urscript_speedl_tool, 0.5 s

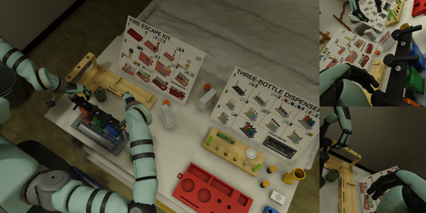R -123 929 475, -7 98 20, -31 -21 93, 36, tips 13 15 105, 20 63 105, 5 63 105. L -331 979 533, -3 100 -2, -93 -3 -36, 36, tips 13 -15 104, 20 -64 105, 6 -63 105. Base. Camera 1192, 0 89 45, 100 0 0

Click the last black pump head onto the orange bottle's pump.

speedl(in_tool([0.000, -0.001, 0.000, 0.00, 0.00, 0.00]), a=5) # right
rq_move(142) # right
set_thumb([0.000, 0.000, 0.000]) # right
set_index([0.000, 0.000, 0.000]) # right
set_middle([0.000, 0.000, 0.000]) # right
speedl(in_tool([-0.038, 0.021, -0.059, 0.06, -0.02, 0.05]), a=5) # left
rq_move(145) # left
set_thumb([0.000, -0.003, 0.000]) # left
set_index([0.000, 0.002, 0.000]) # left
set_middle([0.000, 0.000, 0.000]) # left
set_base([0.000, 0.000, 0.000])
